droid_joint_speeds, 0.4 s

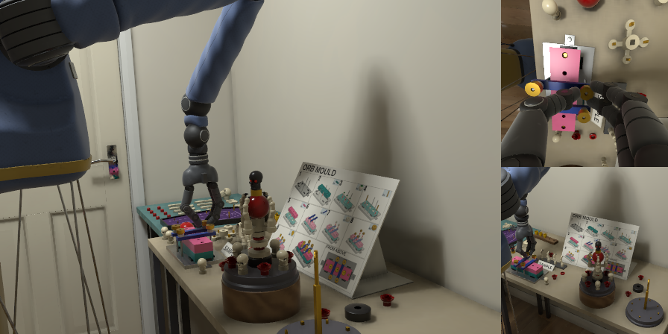R joints 107 -6 -135 118 -42 -5 -157, 510 107 101, 2 0 -100, 100 3 2, 11, tips 0 -18 175, 15 18 178, -15 14 177. Torso joints 838. Base. Camera 53 -1442 505, 37 92 -15, 92 -38 -5

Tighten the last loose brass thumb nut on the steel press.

[-0.18, 0.12, 0.22, -0.05, -0.33, -0.02, 1.56, 1.00, 0.000, 0.000, 0.000, 0.000, -0.003, 0.000, 0.000, 0.002, 0.003, 0.002, 0.000, 0.000, 0.000]
